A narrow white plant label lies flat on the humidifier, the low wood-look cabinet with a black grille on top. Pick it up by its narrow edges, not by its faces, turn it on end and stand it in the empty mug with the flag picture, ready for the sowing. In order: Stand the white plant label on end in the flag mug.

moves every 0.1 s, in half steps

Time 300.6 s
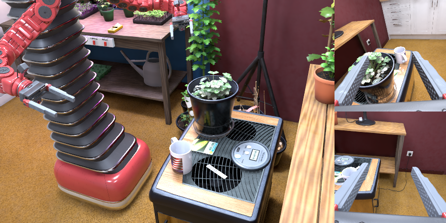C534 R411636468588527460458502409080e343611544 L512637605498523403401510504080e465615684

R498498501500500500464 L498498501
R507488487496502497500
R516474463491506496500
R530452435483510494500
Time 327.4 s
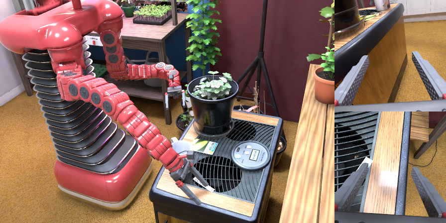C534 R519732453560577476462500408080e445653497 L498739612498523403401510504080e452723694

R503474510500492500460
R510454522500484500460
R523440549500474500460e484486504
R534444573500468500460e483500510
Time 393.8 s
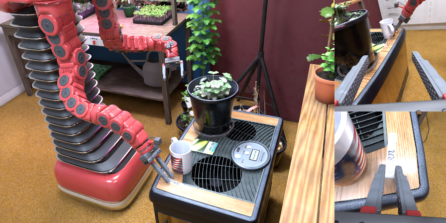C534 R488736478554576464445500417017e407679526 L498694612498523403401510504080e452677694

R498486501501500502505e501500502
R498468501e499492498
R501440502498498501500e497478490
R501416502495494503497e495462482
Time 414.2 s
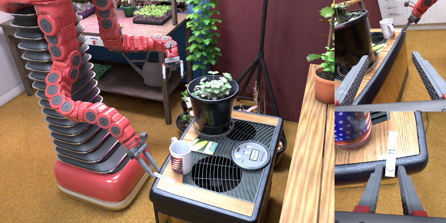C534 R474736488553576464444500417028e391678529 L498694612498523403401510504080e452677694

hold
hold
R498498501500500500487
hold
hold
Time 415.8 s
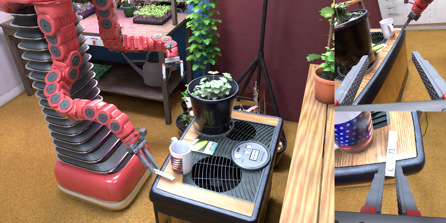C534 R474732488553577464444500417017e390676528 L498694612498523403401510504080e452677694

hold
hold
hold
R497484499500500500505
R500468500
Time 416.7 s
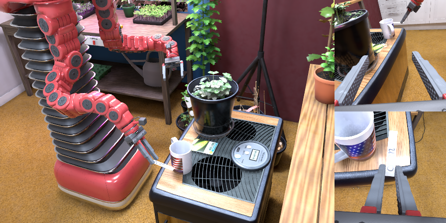C534 R475719488553576463446497416017e390671526 L498694612498523403401510504080e452677694

R520378503477472515500e529440470
R522390502473470517500e532438468
R523410503471468521500e540454477
R525422504471466521500e542462481
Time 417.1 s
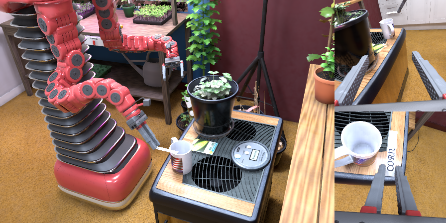C534 R479700488551576460464477410017e395662522 L498694612498523403401510504080e452677694

R527434503471466521500e541464484
R525444504472466523500e540462485
R524450502472468523500e542472490
R525458504472468523500e543476494
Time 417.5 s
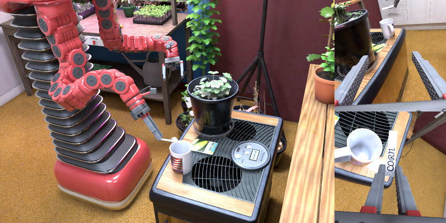C534 R483691489550576458485459410017e402656519 L498694612498523403401510504080e452677694

R523464503472468523500e539478496
R525466504470468524500e537470497
R524468502470468524500e539480501
R523474503473468525500e536484503
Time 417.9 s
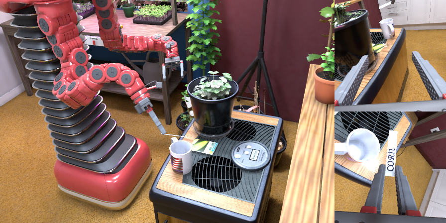C534 R487686489548575454505446416017e408652519 L498694612498523403401510504080e452677694

R523478503473468525500e536482503
R523480503473468525500e535486505
R524480505474468526500e537490509
R522482506474468526500e537490509
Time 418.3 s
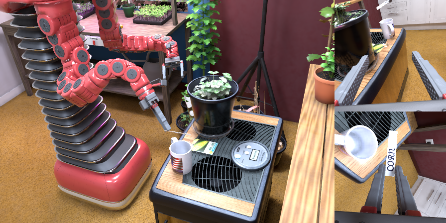C534 R491683490545575451531436430017e414650519 L498694612498523403401510504080e452677694

R521484504474468526500e538496511
R520488503474468526500e534496511
R520488503474468528500e535496513
R518490504474468528500e533498514
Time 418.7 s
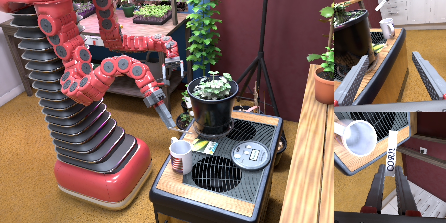C534 R495681490543574448553433448017e419649521 L498694612498523403401510504080e452677694

R518492504474468528500e530496513
R517494502476468527500e526494510
R517496502477468529500e528500514
R515496503477468529500e528500514
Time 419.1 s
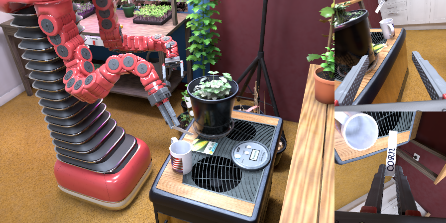C534 R497680490541574446569437465017e424648523 L498694612498523403401510504080e452677694

R514498504475468530500e525500516
R513500502475470530500e526502518
R511500503475470530500e523500517
R511502503478470531500e526506518
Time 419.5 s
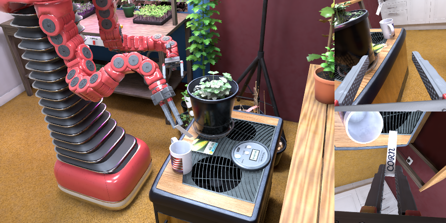C534 R500681491538573443585448490017e428648525 L498694612498523403401510504080e452677694

R510502501478470531500e523506517
R508504502479468532500e522504515
R508504502479468532500
R505504502479468532500e519504514
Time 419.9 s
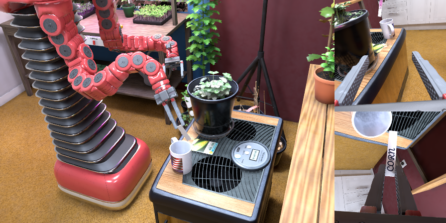C534 R502682491535573441593465511017e432649528 L498694612498523403401510504080e452677694

R505504502479470532500
R504506500481470531500
R502506499482470533500e517506514
R500506500482470533500
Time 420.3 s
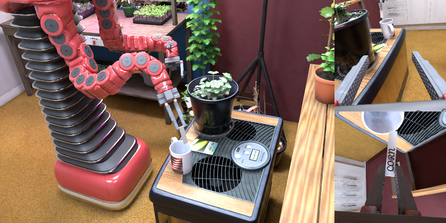C534 R503683491532573439594485530017e434649530 L498694612498523403401510504080e452677694

R500504500484474529500
R498504501486478524500
R498502501490486515500
hold
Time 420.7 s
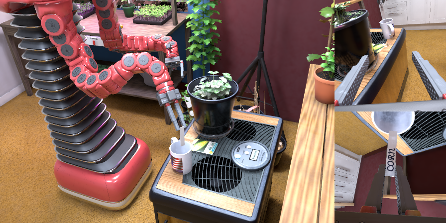C534 R503684491530572437591499542017e436649531 L498694612498523403401510504080e452677694

hold
hold
R498518501e500516504
R498540501e498530508
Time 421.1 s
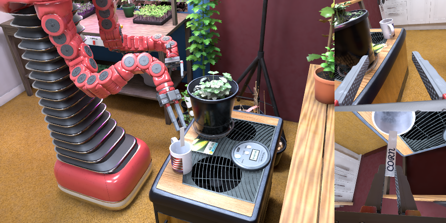C534 R503685491529572437591500542017e436649532 L498694612498523403401510504080e452677694

R498570501e493546513
R499588498e490552515
R497600499e489558518
R496602500e489558518
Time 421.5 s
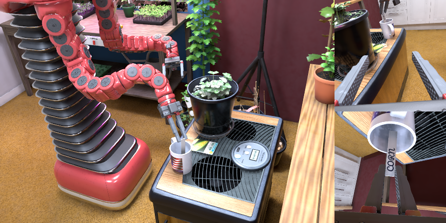C534 R503698491529572437591500542017e434657534 L498694612498523403401510504080e452677694

R497588502e492552518
R497574502e494540515
R498552501e498532513
R497534499
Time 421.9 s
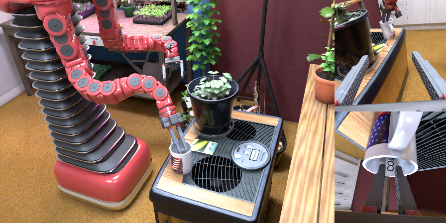C534 R503712491529572437591500542017e433664536 L498694612498523403401510504080e452677694

R500516500
hold
hold
hold
R498498501500500500510
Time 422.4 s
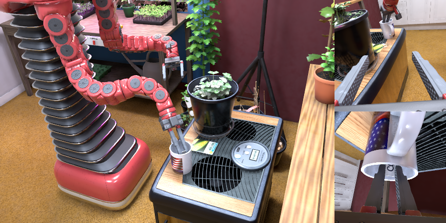C534 R503714491530572437591500542017e433666537 L498694612498523403401510504080e452677694

R498498501500500500507
hold
hold
hold
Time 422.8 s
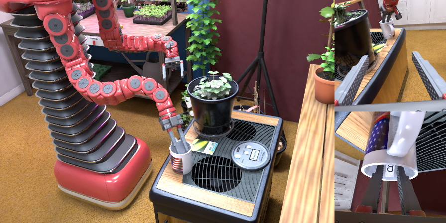C534 R503714491530572437591500542024e433666537 L498694612498523403401510504080e452677694

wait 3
R497484502
R494466506
R492436514
R488412520
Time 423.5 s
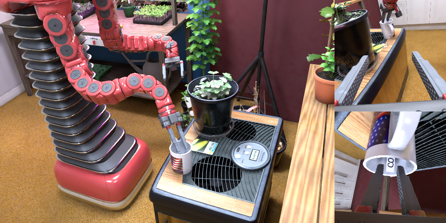C534 R503711492530572437591500542024e433664536 L498694612498523403401510504080e452677694

R487398526e502450487
R485400527501500502540e503452489
R486420524501500502540
R486442517501500502540
